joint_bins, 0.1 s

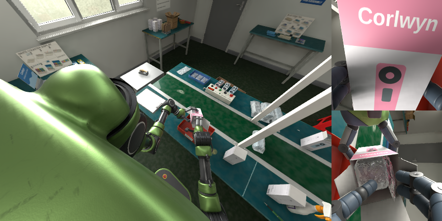R joints -45 4 105 -7 -78 12, 523 165 259, 80 51 -32, 26 19 95, 26, tips 0 -22 145, 12 21 146, -12 21 147. L joints 25 9 78 52 -94 -55, 599 223 190, 69 -72 -9, -44 -31 -84, 65, tips 0 41 145, 12 -41 147, -12 -41 147. Torso joints 701. Base. Camera 85 52 946, 41 40 -82, 70 -71 0

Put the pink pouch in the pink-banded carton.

128 126 132 128 126 128 54 128 128 128 128 128 128 128 128 128 128 128 128 128 128 128 102 128 128 128 128 128 128 128 128 128 128 128 128 128
